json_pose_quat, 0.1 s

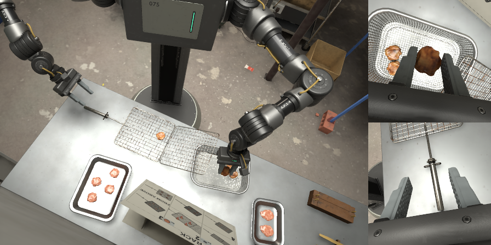R 336 -328 127, 22 67 -71, 95 -31 0, 53. L 600 277 162, 30 -4 -95, -1 -100 4, 34. Base. Camera 876 32 1137, -43 6 -90, -8 99 11
{"right": {"position": [0.336, -0.328, 0.127], "rotation": [0.222, -0.748, -0.543, -0.310], "gripper": 0.053}, "left": {"position": [0.600, 0.277, 0.162], "rotation": [0.019, 0.988, 0.000, 0.154], "gripper": 0.034}, "base": [0.000, 0.000, 0.000]}

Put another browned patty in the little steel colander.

{"left": {"position": [0.618, 0.330, 0.160], "rotation": [-0.005, 0.991, 0.054, 0.123], "gripper": 0.032}}
